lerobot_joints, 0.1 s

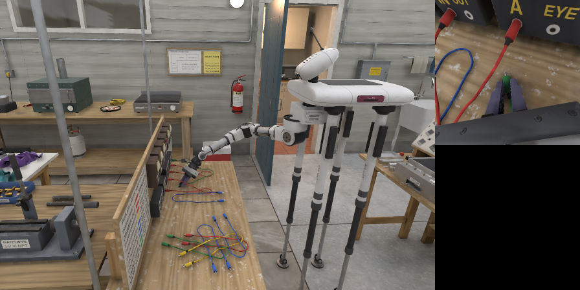R joints 61 82 -110 82 -85 29 -15, 888 -114 16, 56 35 -75, 52 -85 -1, 13. Torso joints 675. Base. Camera 805 1384 889, -9 -92 -37, -100 9 1
{"j1.pos": 61.1, "j2.pos": 81.7, "j3.pos": -109.6, "j4.pos": 82.2, "j5.pos": -84.7, "j6.pos": 29.0, "j7.pos": -15.4, "grip.pos": 12, "t1.pos": 675.5, "forward.pos": 0.0, "left.pos": 0.0, "turn_left.pos": 0.0}

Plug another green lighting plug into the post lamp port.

{"j1.pos": 60.9, "j2.pos": 81.6, "j3.pos": -109.7, "j4.pos": 82.1, "j5.pos": -84.5, "j6.pos": 29.3, "j7.pos": -15.4, "grip.pos": 0, "t1.pos": 675.3, "forward.pos": 0.0, "left.pos": 0.1, "turn_left.pos": 0.0}
